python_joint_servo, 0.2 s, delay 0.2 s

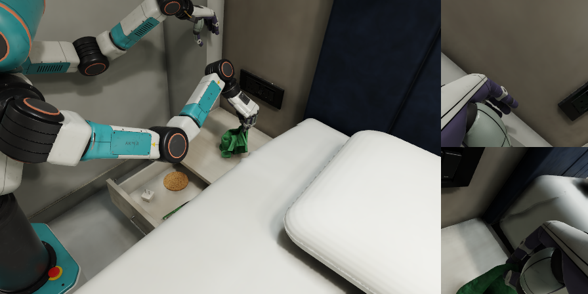R joints 76 7 -24 62 -13 -102 78, 779 -232 278, 0 2 -100, 35 -93 -2, 0, tips 16 43 122, 21 60 122, 4 52 124, -12 51 120, -28 55 107. L joints 91 1 -35 77 9 -88 34, 819 0 512, 26 0 -97, -97 0 -26, 60, tips 15 -10 122, 21 -85 123, 4 -85 123, -12 -86 120, -27 -87 105. Torso joints 36. Camera 28 -778 1035, 55 48 -69, 69 -73 4
right.servo_j([1.322, 0.129, -0.426, 1.074, -0.221, -1.773, 1.365])
right.gripper.move(0.000)
right.move_thumb(0.016, 0.043, 0.122)
right.move_index(0.021, 0.060, 0.122)
right.move_middle(0.004, 0.052, 0.124)
right.move_ring(-0.012, 0.051, 0.120)
right.move_little(-0.028, 0.055, 0.107)
left.servo_j([1.596, 0.022, -0.613, 1.340, 0.159, -1.529, 0.590])
left.gripper.move(0.060)
left.move_thumb(0.015, -0.010, 0.122)
left.move_index(0.021, -0.085, 0.123)
left.move_middle(0.004, -0.085, 0.123)
left.move_ring(-0.012, -0.086, 0.120)
left.move_little(-0.027, -0.087, 0.105)
torso.move(0.036)

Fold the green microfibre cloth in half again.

right.servo_j([1.395, 0.164, -0.431, 1.177, -0.226, -1.870, 1.237])
right.move_thumb(0.016, 0.055, 0.117)
right.move_index(0.021, 0.059, 0.121)
right.move_middle(0.005, 0.045, 0.121)
right.move_ring(-0.012, 0.052, 0.120)
right.move_little(-0.028, 0.054, 0.107)
left.move_thumb(0.015, -0.009, 0.122)
left.move_ring(-0.013, -0.086, 0.120)
left.move_little(-0.028, -0.086, 0.105)
